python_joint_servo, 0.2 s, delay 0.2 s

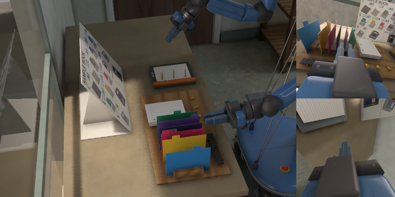R joints -5 7 110 0 -77 -86, 604 -168 108, 64 6 -77, 77 0 64, 0. L joints 30 -9 99 77 -31 -79, 562 367 97, 99 0 -11, 0 -100 0, 14. Torso joints 658. Base. Camera 877 1413 1109, -8 -76 -64, -99 14 -5
right.servo_j([-0.089, 0.129, 1.917, 0.001, -1.347, -1.503])
right.gripper.move(0.000)
left.servo_j([0.526, -0.148, 1.723, 1.346, -0.535, -1.377])
left.gripper.move(0.014)
torso.move(0.658)
base.move(0.000, 0.000, 0.000)

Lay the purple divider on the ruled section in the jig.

right.servo_j([-0.090, 0.129, 1.916, 0.001, -1.347, -1.503])
left.servo_j([0.488, -0.098, 1.666, 1.339, -0.497, -1.370])
